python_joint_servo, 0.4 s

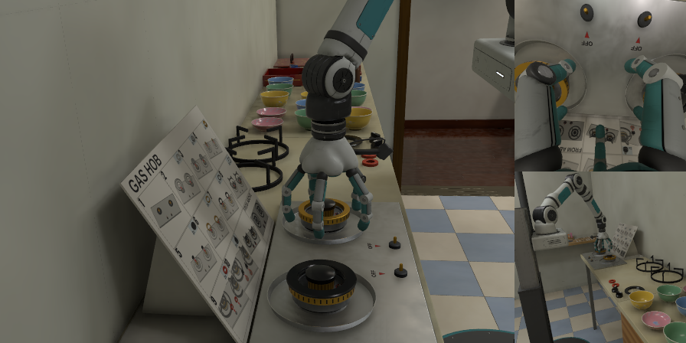R joints -39 50 93 0 37 -2, 508 361 93, 0 0 -100, 76 65 0, 122, tips 0 -69 147, 65 -22 147, 41 55 147, -40 55 147, -65 -22 147. Torso joints 840. Base. Camera 505 1265 521, 13 -93 -35, -99 -13 -4
arm.servo_j([-0.676, 0.869, 1.617, 0.004, 0.653, -0.041])
arm.gripper.move(0.122)
arm.move_thumb(0.000, -0.069, 0.147)
arm.move_index(0.065, -0.022, 0.147)
arm.move_middle(0.041, 0.055, 0.147)
arm.move_ring(-0.040, 0.055, 0.147)
arm.move_little(-0.065, -0.022, 0.147)
torso.move(0.840)
base.move(0.000, 0.000, 0.000)

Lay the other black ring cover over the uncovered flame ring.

arm.servo_j([-0.529, 0.762, 1.850, 0.006, 0.529, -0.190])
arm.move_index(0.066, -0.022, 0.147)
arm.move_middle(0.041, 0.056, 0.147)
arm.move_ring(-0.041, 0.056, 0.147)
